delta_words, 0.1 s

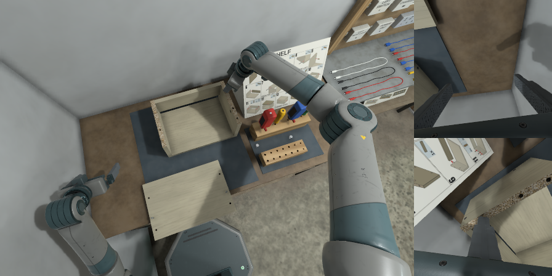R 90 779 519, -25 96 14, -45 1 -89, 0. L -405 771 147, -18 82 55, -95 0 -32, 128. Base. Camera 1810, 0 94 35, 100 0 0

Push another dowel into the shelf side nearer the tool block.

R left 2 down 9 near 1 tipaway 0 L left 1 down 1 away 4 tipaway 0 B500500500
